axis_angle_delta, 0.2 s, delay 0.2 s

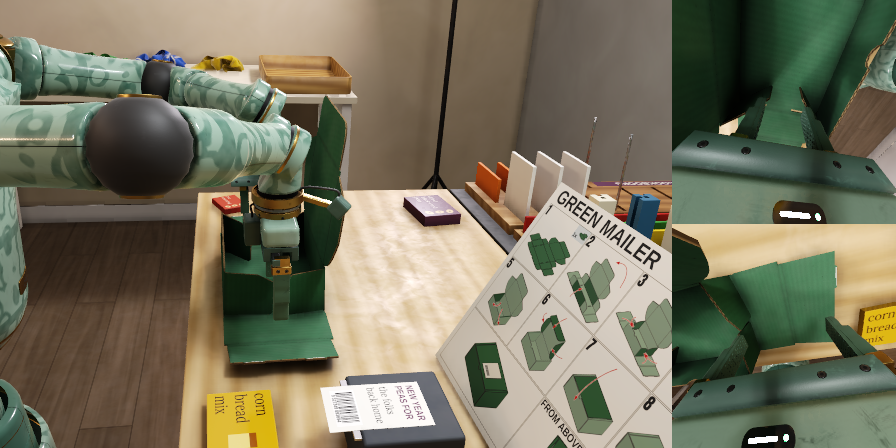R 521 -166 88, 1 3 -100, -7 -100 -3, 110. L 543 112 79, 1 0 -100, -100 9 -1, 50. Base. Camera 376 -989 542, 25 89 -39, 97 -25 4

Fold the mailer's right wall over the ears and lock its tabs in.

right position: -0.3 -4.8 0.7; rotation: 0.97 0.25 0.00 0.6; gripper: 8.6
left position: 0.2 0.1 -1.4; rotation: 0.42 -0.71 0.57 0.5; gripper: 5.0
base: 0.0 0.0 0.0
